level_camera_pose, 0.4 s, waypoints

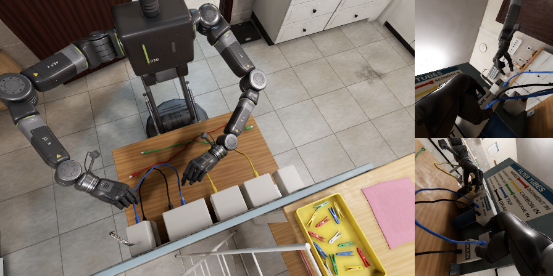R -261 816 83, 29 86 -41, 94 -34 -4, 23, tips 15 21 124, 15 74 125, 7 44 72, -10 40 65, -22 40 57. L -55 831 158, -46 48 -75, 51 83 22, 21, tips 15 -22 124, 15 -72 126, 6 -44 74, -10 -41 65, -22 -40 59. Base. Camera 1048, 2 93 38, 100 -2 0
R435704271529586459594466496023t500500500i500500500m500500500r500500500l500500500 L486708290454548425551583522021t500500500i500500500m500500500r500500500l500500500 B500500500

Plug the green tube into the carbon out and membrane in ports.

R433705294533576444578444471020t500502500i500497500m500499502r500500501l500500502 L497706318478571433550567555020t500499500r500501501l500501501
